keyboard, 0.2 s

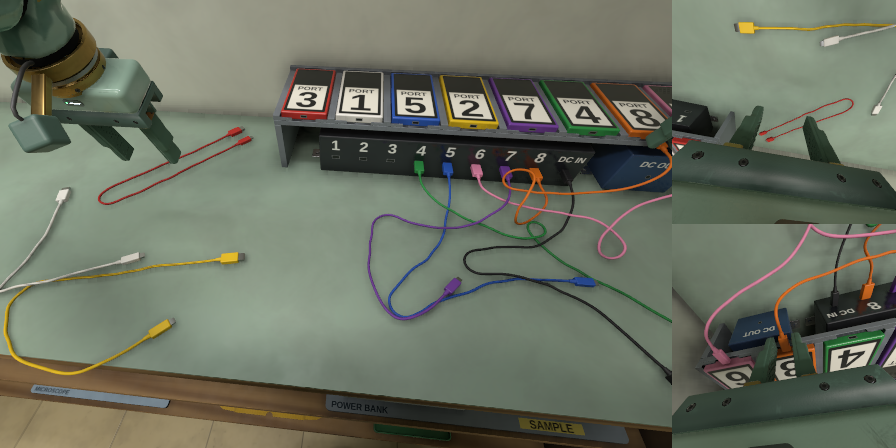R 492 285 387, 3 96 29, -99 0 10, 21. L -244 258 325, 3 97 26, -100 0 10, 55. Base. Head 6 52. Camera 1229, 0 78 62, 100 0 0

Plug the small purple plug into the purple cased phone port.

R> a11 r10 s9 e1
